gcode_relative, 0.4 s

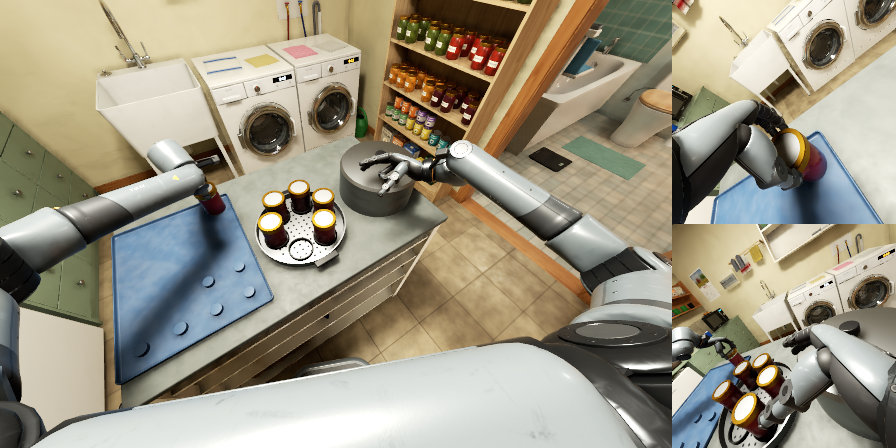R 585 -187 203, -16 89 -42, 98 18 0, 96, tips 17 -13 122, 29 107 123, 6 107 124, -13 40 67. L 718 344 111, 0 2 -100, -91 -42 0, 65, tips 17 -7 123, 27 -87 125, 6 -88 125, -14 -43 57. Camera 121 -11 643, 59 -9 -81, -15 -99 0

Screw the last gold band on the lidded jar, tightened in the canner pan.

T1 G91 G1 X0.0 Y-0.1 Z0.0
T2 G91 G1 X-0.9 Y0.5 Z-0.6 A0.1 B0.5 C-34.2 S49.4
